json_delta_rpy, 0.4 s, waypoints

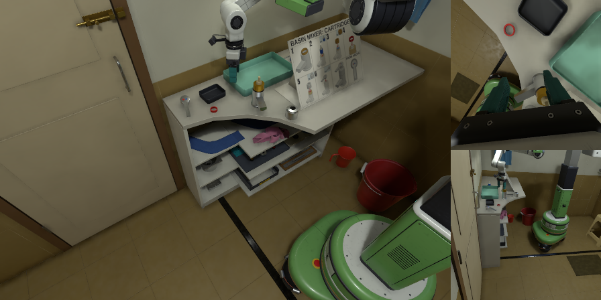R 746 131 976, 0 1 -100, 70 -71 0, 63. Base. Camera 6 673 1587, 54 -35 -77, -58 -81 -4

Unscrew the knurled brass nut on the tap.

{"arm": {"position": {"x": -15.0, "y": -38.4, "z": 10.0}, "rotation": {"roll": 0.0, "pitch": 0.3, "yaw": -41.3}}, "base": {"forward": 0.0, "left": -0.1, "turn_left": 0.0}}
